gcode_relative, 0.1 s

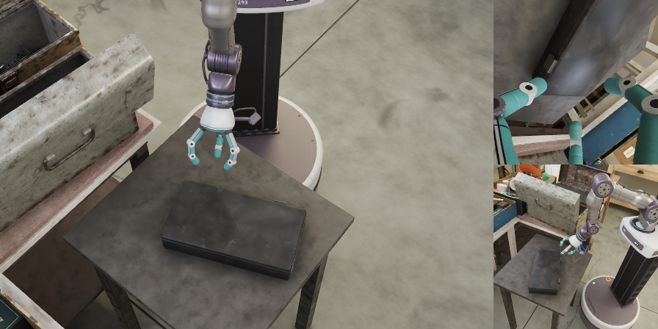R 455 -117 137, 56 -17 -81, 78 -23 59, 66, tips 0 -40 120, 34 20 120, -34 20 120. Camera 1242 -114 1256, -57 5 -82, 9 100 0

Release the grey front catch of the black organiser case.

G91 G1 X1.4 Y-0.8 Z-9.1 A-0.5 B-1.4 C0.0 S66.5
